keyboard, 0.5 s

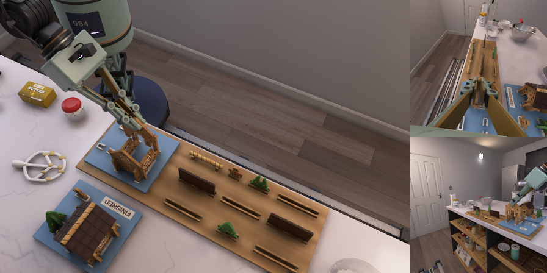R -187 713 518, 61 72 -33, -48 0 -88, 7. Base. Camera 892, 0 84 55, 100 0 0

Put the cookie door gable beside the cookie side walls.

> f12
